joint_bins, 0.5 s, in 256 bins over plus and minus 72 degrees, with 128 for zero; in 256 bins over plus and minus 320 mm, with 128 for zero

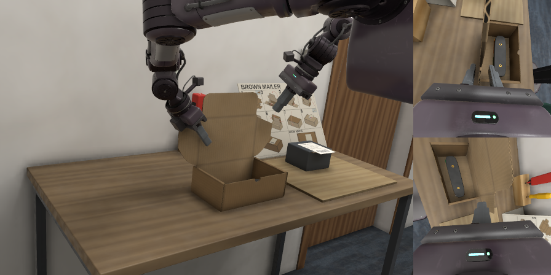R joints 92 54 -105 111 -49 -11 56, 526 -137 255, 37 31 -88, 93 -11 35, 0. L joints 73 33 -96 64 -49 29 35, 576 92 160, -1 -64 -77, -100 -1 3, 30. Torso joints 849. Base. Camera -344 747 487, 78 -57 -27, -56 -82 10

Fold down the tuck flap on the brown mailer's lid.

132 104 131 102 124 138 132 0 128 129 128 129 129 127 128 0 129 128 128 128
